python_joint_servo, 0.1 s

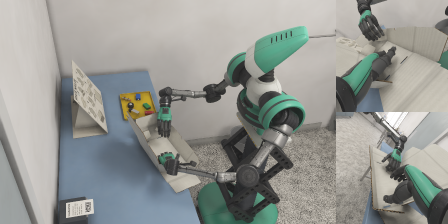R joints 22 27 -11 100 77 -81 -56, 466 -124 922, 7 29 -96, 21 93 30, 59, tips 15 8 125, 21 81 125, 4 84 125, -13 84 121, -27 88 109. L joints 42 27 -42 73 90 -74 -73, 493 63 845, -2 -22 -97, 5 97 -22, 0, tips 64 -96 79, 23 -80 105, 5 -84 111, -14 -78 106, -31 -69 91. Torso joints 302. Base. Camera 814 1212 2150, -20 -76 -62, -97 23 3
right.servo_j([0.382, 0.476, -0.200, 1.746, 1.351, -1.414, -0.980])
right.gripper.move(0.059)
right.move_thumb(0.015, 0.008, 0.125)
right.move_index(0.021, 0.081, 0.125)
right.move_middle(0.004, 0.084, 0.125)
right.move_ring(-0.013, 0.084, 0.121)
right.move_little(-0.027, 0.088, 0.109)
left.servo_j([0.741, 0.465, -0.728, 1.275, 1.574, -1.287, -1.279])
left.gripper.move(0.000)
left.move_thumb(0.064, -0.096, 0.079)
left.move_index(0.023, -0.080, 0.105)
left.move_middle(0.005, -0.084, 0.111)
left.move_ring(-0.014, -0.078, 0.106)
left.move_little(-0.031, -0.069, 0.091)
torso.move(0.302)
base.move(0.000, 0.000, 0.000)

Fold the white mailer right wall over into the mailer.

right.servo_j([0.383, 0.473, -0.202, 1.743, 1.352, -1.412, -0.983])
right.move_thumb(0.015, 0.006, 0.124)
right.move_index(0.021, 0.085, 0.125)
right.move_middle(0.004, 0.085, 0.125)
right.move_ring(-0.013, 0.085, 0.121)
left.servo_j([0.746, 0.458, -0.736, 1.245, 1.565, -1.291, -1.280])
left.move_thumb(0.064, -0.095, 0.079)
left.move_middle(0.004, -0.077, 0.111)
left.move_ring(-0.014, -0.078, 0.105)
